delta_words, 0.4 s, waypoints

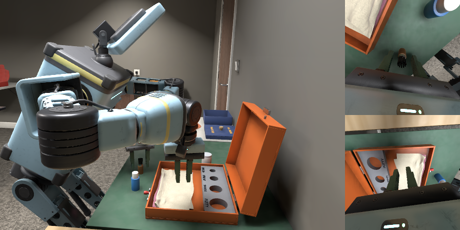R 38 354 613, 1 100 7, -100 2 -10, 20. L -125 436 852, 1 100 0, -95 1 -30, 48. Base. Camera 476, 0 25 97, 100 -2 0

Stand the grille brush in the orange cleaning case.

R right 0 L right 0 tipaway 0 close 32 B500500500
